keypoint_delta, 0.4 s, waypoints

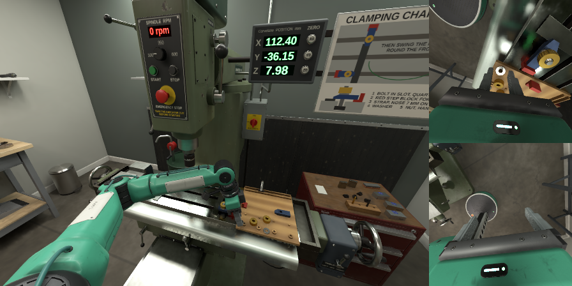R 538 171 -30, 0 100 0, 85 0 -53, 110. L 94 514 436, 29 95 -11, 5 10 99, 34. Base. Head 32 24. Camera 552, 0 41 91, 100 0 0

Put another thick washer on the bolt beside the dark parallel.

R501500500 L503514499499495466503502532 B500500500
